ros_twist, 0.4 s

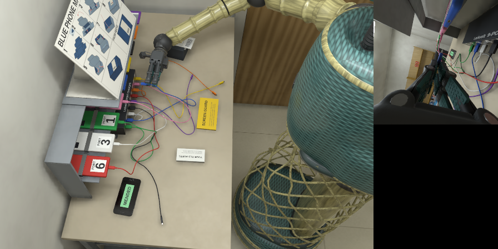R 757 77 163, -29 96 0, 0 0 -100, 6. Base. Camera 182 882 1396, 24 -47 -85, -89 -45 0

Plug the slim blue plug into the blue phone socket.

twist: {linear: {x: 0.028, y: 0.013, z: -0.004}, angular: {x: 0.00, y: 0.01, z: -0.01}}
gripper: {position: 0.000}
cmd_vel: {linear: {x: 0.000, y: 0.000}, angular: {z: 0.000}}
